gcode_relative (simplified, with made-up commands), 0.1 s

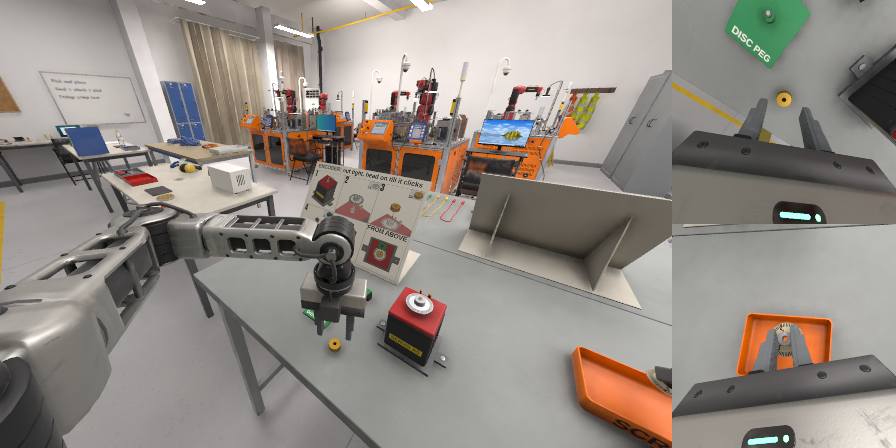R 536 -315 936, 66 9 -75, 15 -99 1, 18. L 376 190 907, 0 0 -100, 32 -95 0, 46. Base. Camera 120 44 1298, 77 43 -47, 49 -87 0

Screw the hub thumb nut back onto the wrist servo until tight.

T1 G91 G1 X0.0 Y0.0 Z0.0 A0.0 B0.0 C0.0 S0.0
T2 G91 G1 X0.0 Y0.0 Z-4.5 A0.0 B0.0 C0.0 S39.6
